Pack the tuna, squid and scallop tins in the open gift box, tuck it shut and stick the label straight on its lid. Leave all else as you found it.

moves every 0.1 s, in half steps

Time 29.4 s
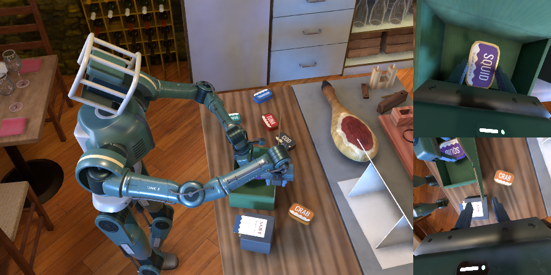C546 R539817494503597526599500487044e467784461 L522864544534594493483499401060e472810617

L498580500
L500562500
L500544502e496512494
L500528500
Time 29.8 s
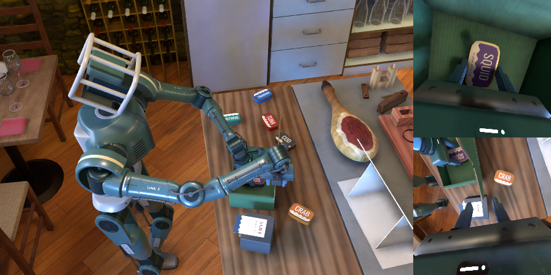C546 R539817494503597526599500487044e467784461 L522877544534594493483499401060e470816615

L500512500
hold
hold
L500504500500500500540
L500504500500500500540
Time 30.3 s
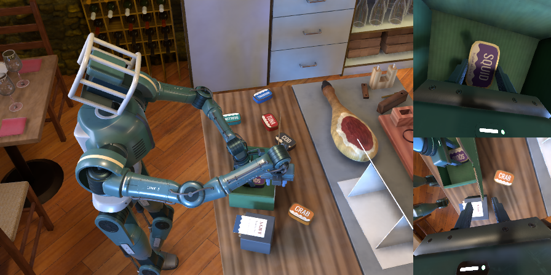C546 R539817494503597526599500487044e467784461 L522877544534594493483499401060e470816615

L500504500500500500540
L500500500500498500538
hold
hold
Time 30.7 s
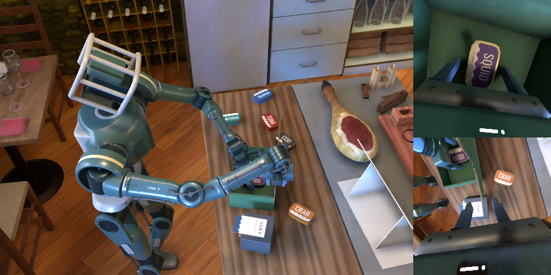C546 R539817494503597526599500487044e467784461 L522878544534594494484499401098e470816615

hold
hold
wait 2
L500498500
L500486500
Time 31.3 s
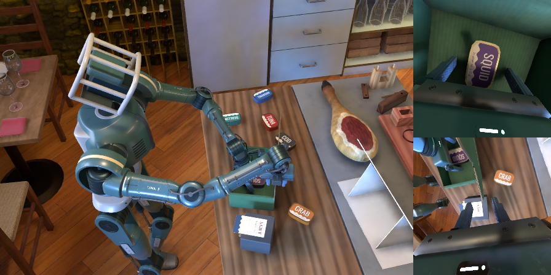C546 R539817494503597526599500487044e467784461 L522878544534594494484499401109e470816615

L500468500
L500442500
L500422500
L500424502
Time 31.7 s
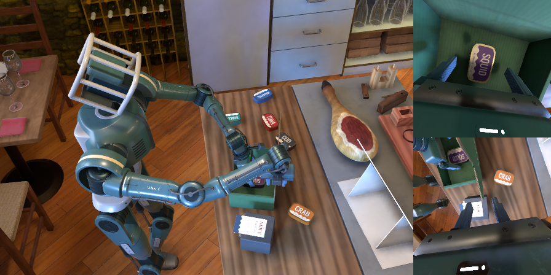C546 R539817494503597526599500487044e467784461 L522868544534594493484499401109e471812616

L503436512e509468515
L507454541502496500500e500472530
L512470573504490500500e488478545
L515484593506488498500e480482553
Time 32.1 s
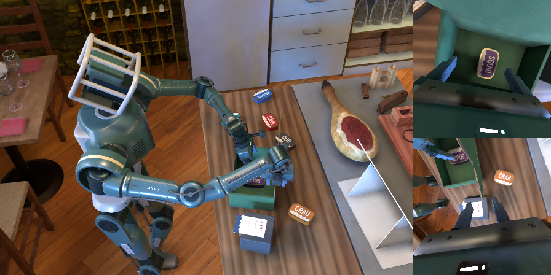C546 R539817494503597526599500487044e467785461 L524855553535594496487501401109e471807623

L516494600506486498500e473482556
L518498604504484498500
L520502604502484498500
L522506602500484498500
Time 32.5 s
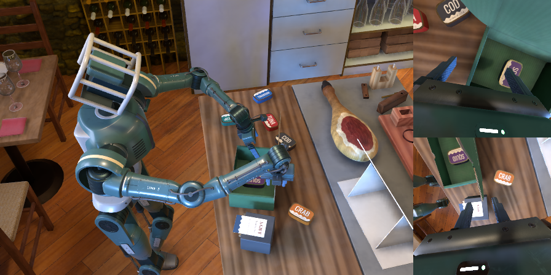C546 R539817494503597526599500487044e467784461 L529855575536593503498504400109e465803635

L522508602496482498500
L522508600494480498500
L522510600494480500500
L524508600496482500500
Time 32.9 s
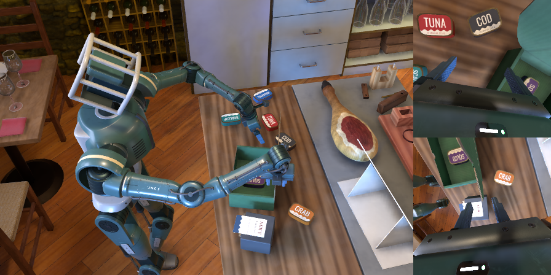C546 R539817494503597526599500487044e467784461 L534857597536593505512500401109e457802644

L524508600498482500500e478484524
L522508600498484500500
L522508602498486500500
L522514598500486502500
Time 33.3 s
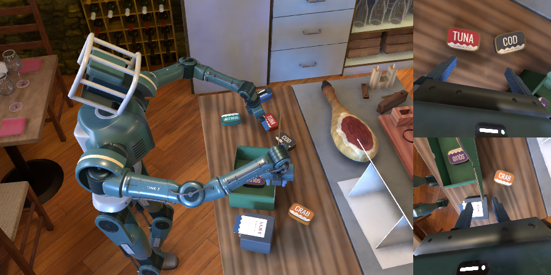C546 R539817494503597526599500487044e467784461 L540859618535593507524498403109e453799648

L523520588500488502500
L519526560
L513528533502496500500
L507518513
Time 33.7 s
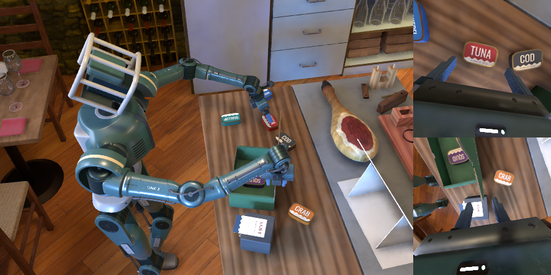C546 R539817494503597526599500487044e467784461 L545864632534594509530499405109e454801647

L502506502
hold
hold
L508518503
